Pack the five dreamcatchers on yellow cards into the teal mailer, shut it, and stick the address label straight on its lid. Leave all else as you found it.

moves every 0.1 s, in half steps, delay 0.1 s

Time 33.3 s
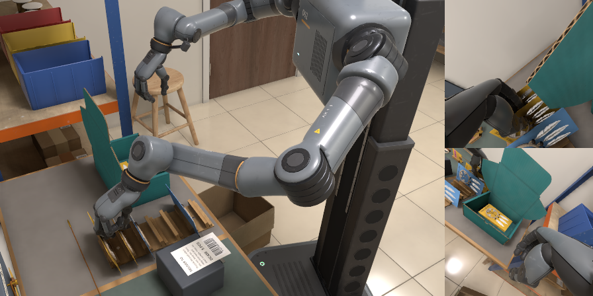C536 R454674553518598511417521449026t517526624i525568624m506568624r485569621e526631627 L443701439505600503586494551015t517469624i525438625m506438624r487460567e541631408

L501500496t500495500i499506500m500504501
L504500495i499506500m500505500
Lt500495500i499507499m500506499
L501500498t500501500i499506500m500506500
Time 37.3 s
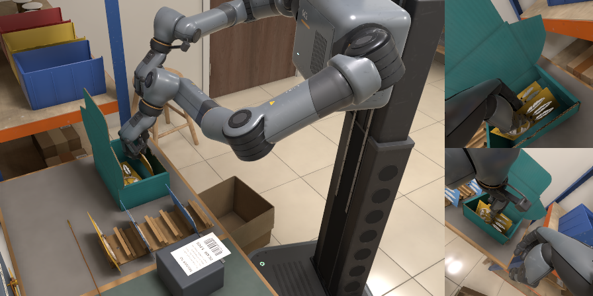C536 R454674553518598511417521449026t517526624i525568624m506568624r485569621e526631627 L447696508513599508585484551001t517463624i524446625m506446624r486457556e518634444

L485506490490500513500t500501500i500498500m500498500
L477512487487500521500t500502500i500498500m500497500
L479518487486500525500t500505500i501493500m500494500r500501502
L478520485486500525500r500501505
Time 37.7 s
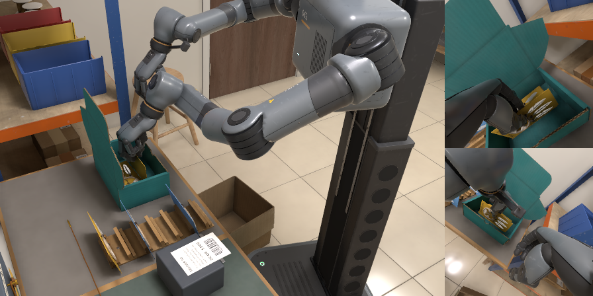C536 R454674553518598511417521449026t517526624i525568624m506568624r485569621e526632627 L443698506502600501586498551006t517466624i524443625m506443624r486457556e517634445

L478514485487500523500t500502500m500496500r500502506
L483492489492500514500r500502506
L493468491r500501505
L513448473505500493500e500476457
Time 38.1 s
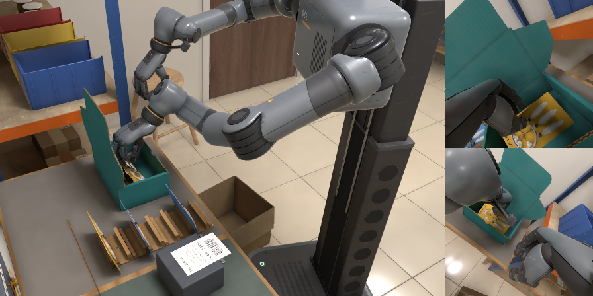C536 R454674553518598511417521449026t517526624i525568624m506568624r485569621e526632627 L439698503488599493585513551015t517469624i525437625m506438624r487460563e518635446

L535442449509500484500r500500502e510472426
L550456428509500484500e528480408
L559480412506500490500r500500501e545492404
L561492406505500493500e556492404
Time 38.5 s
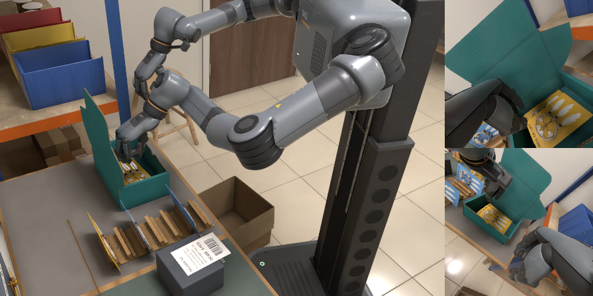C536 R454674553518598511417521449026t517526624i525568624m506568624r485569621e526632627 L447688491497600498586503551015t517469624i525437625m506438624r487460566e520630432

L561494406502500494500e562486409
L561494406502500494500e566480415
L559494405503500493500e571474420
L548494401503500493500e571470429
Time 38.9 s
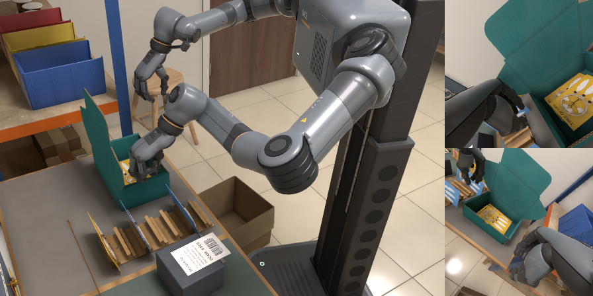C536 R454674553518598511417521449026t517526624i525568624m506568624r485569621e526631627 L460687471500600501586499552015t517469624i525437625m506438624r487460567e534627412

L529494402502500494500e563466444
L486500411e537470465
L443502421501500498500
L415504434
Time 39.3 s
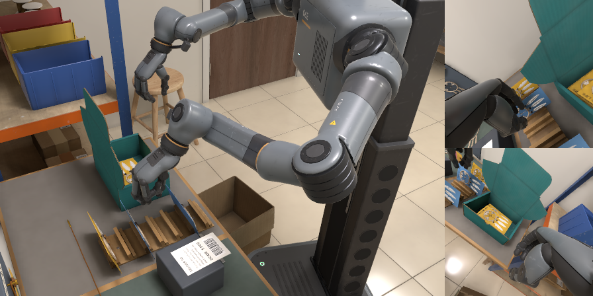C536 R455674553518598511417521449026t517526624i525568624m506568624r485569621e526632627 L462686451504600503586495551015t517469624i525437625m506438624r487460567e547621400

L406506443
L404506444
L409510447e455500532
L429532461
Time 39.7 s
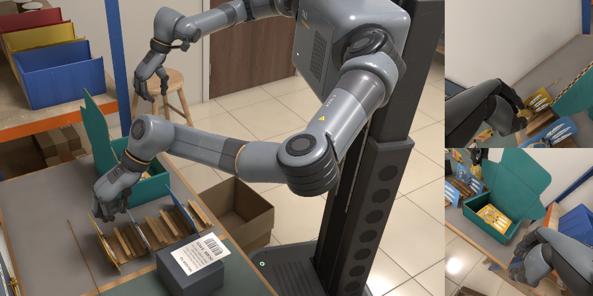C536 R454674553518598511417521449026t517526624i525568624m506568624r485569621e526632627 L442688438505600503586494551015t517469624i525437625m506438624r487460567e541621403

L454556475
L482564491
L501554503
L509534506
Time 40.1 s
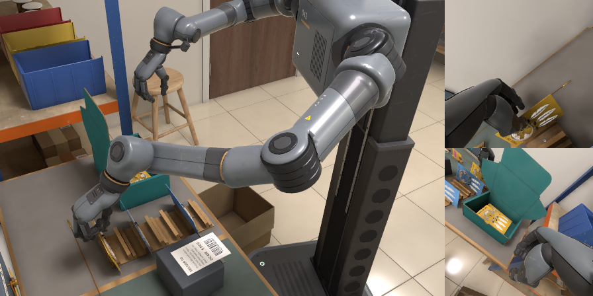C536 R454674553518598511417521449026t517526624i525568624m506568624r485569621e527631627 L434699433505600503586494551015t517469624i525437625m506438624r487460567e535624410

hold
hold
hold
Lt500497500i500504500m500502501
Lt500495500i499506500m500504501
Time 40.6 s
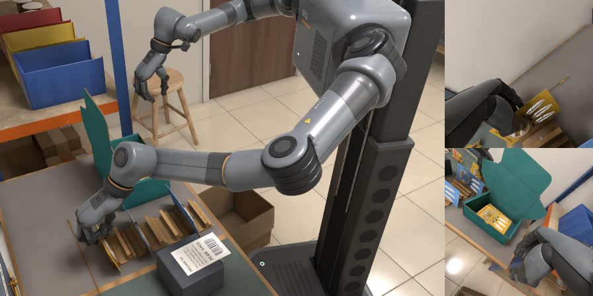C536 R454674553518598511417521449026t517526624i525568624m506568624r485569621e526631627 L435701434504600503586495551015t517469624i525437625m506438624r487460567e535627410

Li499506500m500505500
Lt500495500i499506500m500506500
Lt500501500i499506500m500506500
Lt500501500m500505500
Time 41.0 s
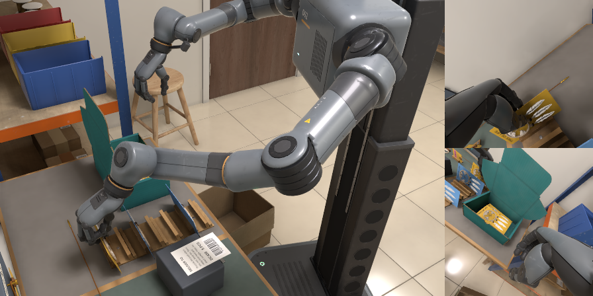C536 R454674553518598511417521449026t517526624i525568624m506568624r485569621e526631627 L435701434504600503586495551006t517465624i524443625m506442625r487460567e535627410

Lt500495499i500503499m500501499
Lt501487497i500504498m500502498r500500498
Lt502481494i500506497m500504497r500500497
Li499508497m500506497
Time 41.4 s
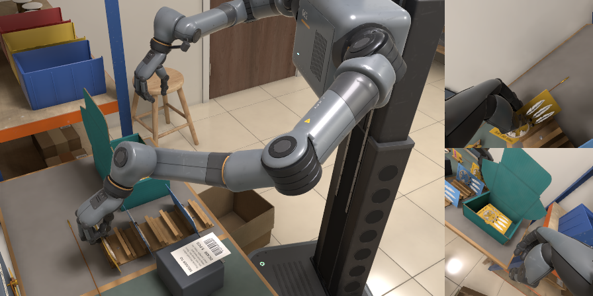C536 R454674553518598511417521449026t517526624i525568624m506568624r485569621e526631627 L435701434504600503586495551002t517464624i524446625m506445625r487460566e535627410

L501494498t502483494i499510496m500507496r500500497
L506470490r500500497
L514442482r500500497
L522422477m500507497r500500497e521454463
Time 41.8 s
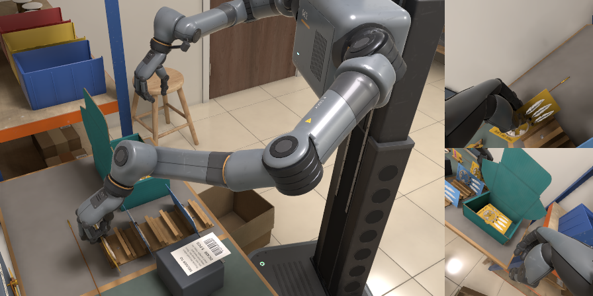C536 R454674553518598511417521449026t517526624i525568624m506568624r485569621e526631627 L435699433504600503586495551000t516462624i524446625m506446624r487460562e536626409

L527414481501500498500
L537420500r500499497
L548434526501500496500
L564462545502500494500
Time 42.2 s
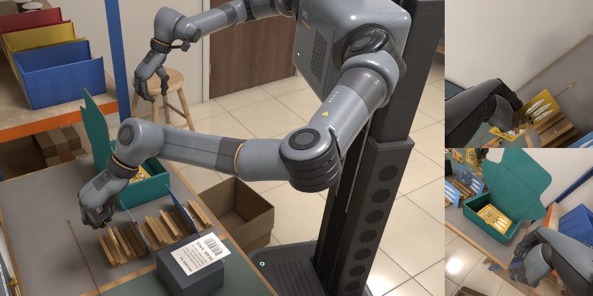C536 R454674553518598511417521449026t517526624i525568624m506568624r485569621e526632627 L441682430504600503586495552000t516462624i524446625m506446624r487459559e542616401

L579486555503500493500r500499499e526488483
L584498559503500493500e526490484
L581498560505500493500e522494487
L571500569505500493500e508504497
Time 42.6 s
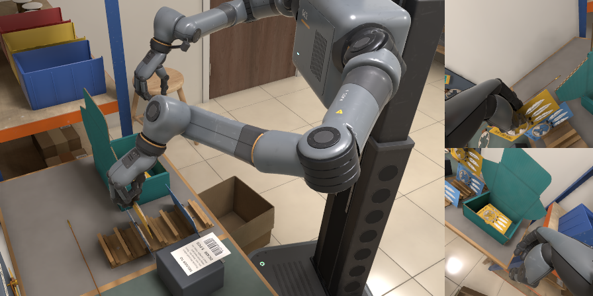C536 R454674553518598511417521449026t517526624i525568624m506568624r485569621e526631627 L457676441508600504585491552000t516462624i524446625m506446624r487458557e548613397

L554502582503500493500e486514509
L517502593502500494500e454520529
L483500597501500496500
L463500597501500496500
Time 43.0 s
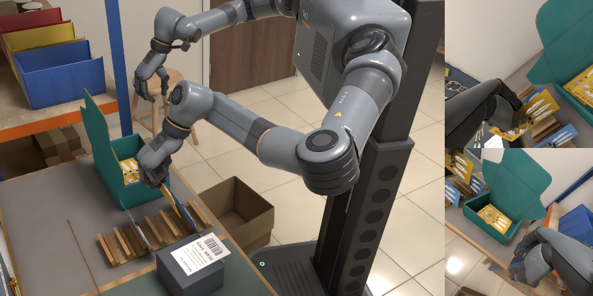C536 R455674553518598511417521449026t517526624i525568624m506568624r485569621e526632627 L468676457511599507585487551000t516462624i524446625m506446624r487458557e545615399

L458502595
L457500593
L457498593
L455498592502500501500e440504580
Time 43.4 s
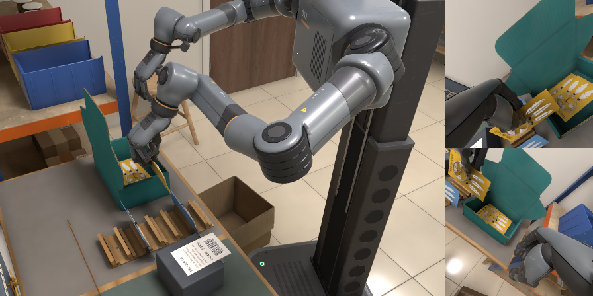C536 R454674553518598511417521449026t517526624i525568624m506568624r485569621e526632627 L459676478513599507585485551000t516462624i524446625m506446624r487458557e529621413

L455502592503500499500e446500582
L456510590e453502587
L460524585
L472552560
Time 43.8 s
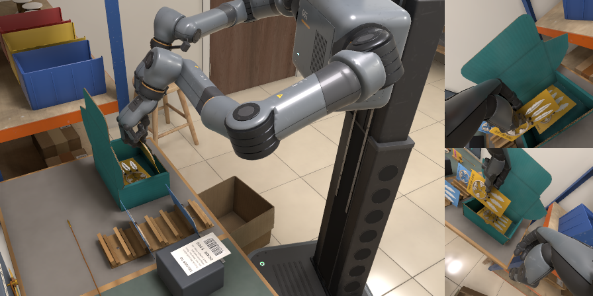C536 R454674553518598511417521449026t517526624i525568624m506568624r485569621e526632627 L449677498514599508584484551000t516462624i524446625m506446624r487458557e517622432

L486578531
L496576509
L500556500
L501530496
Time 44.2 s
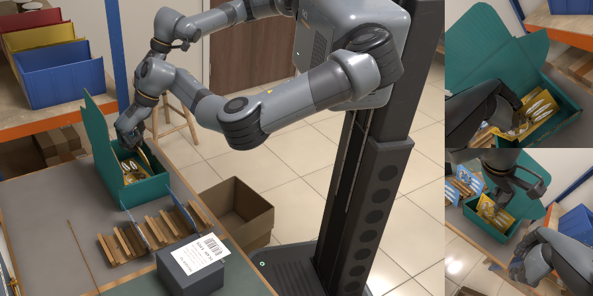C536 R454674553518598511417521449026t517526624i525568624m506568624r485569621e526631627 L445690507514599508584484551000t516462624i524446625m506446624r487458557e515627443

hold
hold
L500500500
Rt500501500i500499500m500499500r500499500 Lt502487496i499507497m500505498r500499499
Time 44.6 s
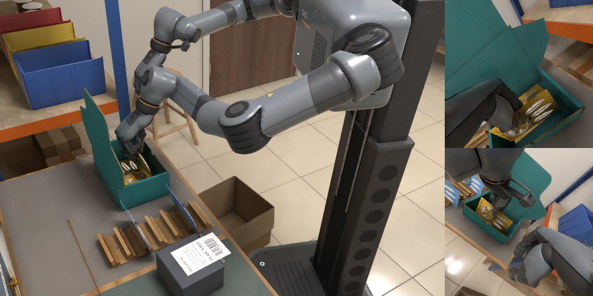C536 R454674553518598511417521449026t517526624i525568624m506568624r485569621e526631627 L445694507513599508585484551000t516462624i524446625m506446624r487458557e516629443

L504498501t501496499i500502499m500502499r500499500
L507496503t500501500i500499500m500499500r500501500
L497500497495500507500t500501500i500499500r500501501e499494497
L483506489492500514500t500502500i500498500m500498500e497494501
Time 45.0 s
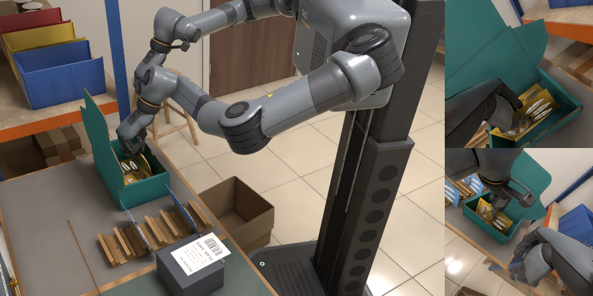C536 R454674553518598511417521449024t517526624i525567624m506567624r486568621e526631627 L446694507513599508585485551003t516464624i524445625m506445625r487458557e516629443

L477512487487500521500t500502500i500498500m500497500
L479518487484500524500t500505500i501493500m500494500r500500501
L481520488483500526500t500509500i501489500m500490500r500501505
R497498497499500502500 L483514489486500525500t500507500r500501505
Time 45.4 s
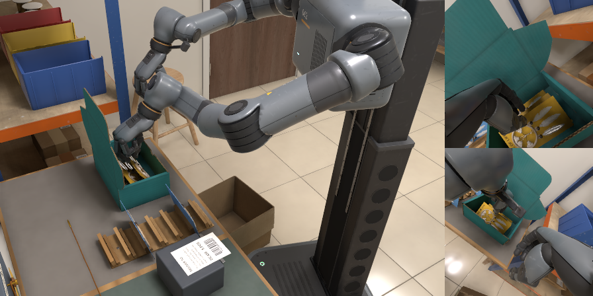C536 R454674553518598511417521449024t517526624i525567624m506567624r486568621e526631627 L441697504500600499586501552009t516467624i524442625m506442624r487458558e515629444

R475488481496504511500 L488494493492500514500r500501506
R450478463489508522500 L496470490498500506500m500498500r500501505
R439472454487510527500 L512446470496496505500e498476462
R439472454486510529500 L527432448493490508500r500500502e505472444
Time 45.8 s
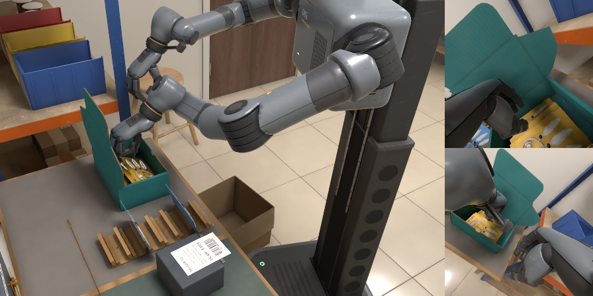C536 R447671548508600505413509451024t517526624i525567624m506567624r486568621e524633625 L438694501488599492585515551024t516473624i525433625m506433624r487460565e515629445

R441474455486510529500 L535426439492488510500e512474438
R441472455486510529500 L538426438492488510500e513470441
R439472454486510529500 L537428439489488511500
R439476454486510529500 L535428439489488511500
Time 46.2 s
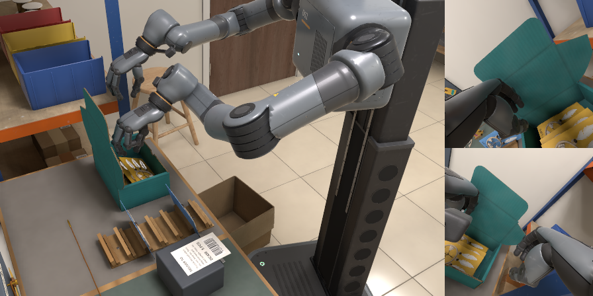C536 R433665538487599496410486458024t517526624i525567624m506567624r486568621e520639618 L445678488481597485579524557024t516474624i525433625m506433624r487460566e517623432

R433480452487510527500 L530430436490488509500
R429486450491508522500 L516436433491490507500
R426496449494504515500 L479462434493492506500e513472468
R429506452497502507500 L446488440e504478484
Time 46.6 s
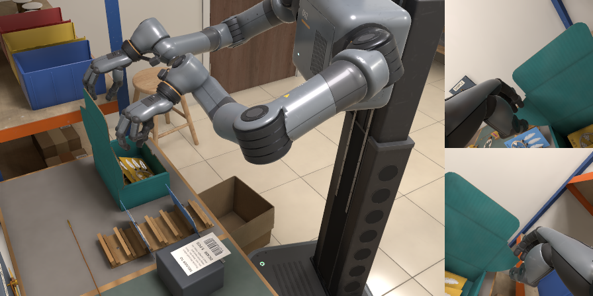C536 R417661527470595489412468466024t517526624i525567624m506567624r486568621e514645607 L450664474475594477572534561024t516474624i525433625m506433624r487460566e522618421

R453508473 L455500463
hold
hold
R505496504
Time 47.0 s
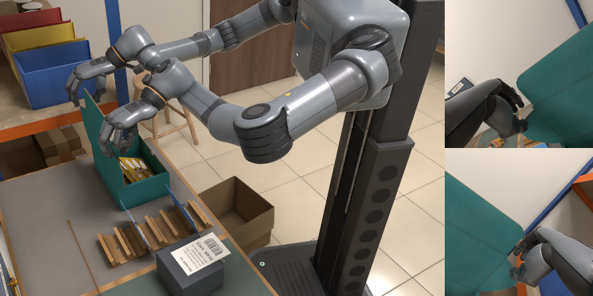C536 R409662522468594489412466466024t517526624i525567624m506567624r486568621e508645598 L442664467475594476571534561024t516474624i525433625m506433624r487460567e523615419

hold
hold
R496502499 L496504499
R496502499
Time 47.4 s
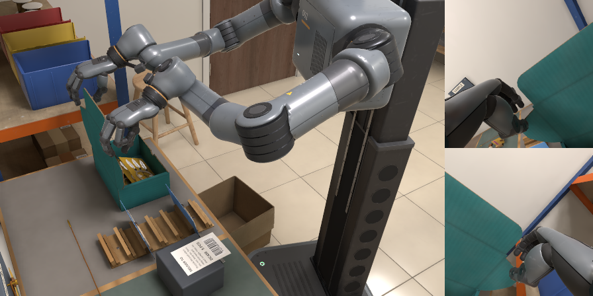C536 R409662522468594489412466467024t517526624i525567624m506567624r486568621e508645599 L442664468475594476571534561024t516474624i525433625m506433624r487460567e522615419

hold
L502500501
hold
hold
R494528504t500505500i500496500m500495500r500495500 L495528496502498501500t501493500i499507500m500505500
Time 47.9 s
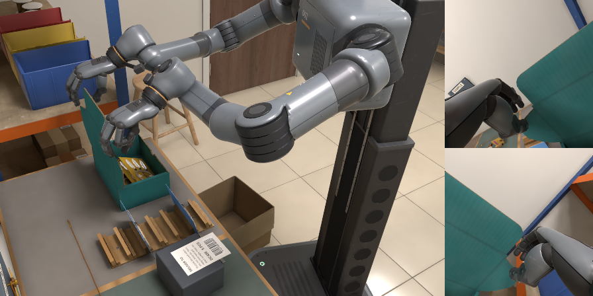C536 R409662522468594489412466467024t517526624i525567624m506567624r486568621e508645598 L442664468475594476571534561024t516474624i525433625m506433624r487460567e522615419

R489552506499500502500 L494552493501498503500
R490550503t500505500i500496500m500495500r500494500 L496548494t500493499i499507499m500505500
R496528499t500505500i500496500m500495500r501494500 L497528497t500494499i499507499m500505500
R501512498t500505500i500496500m500495500r500494500 L498514499t500495500i499506500m500505500
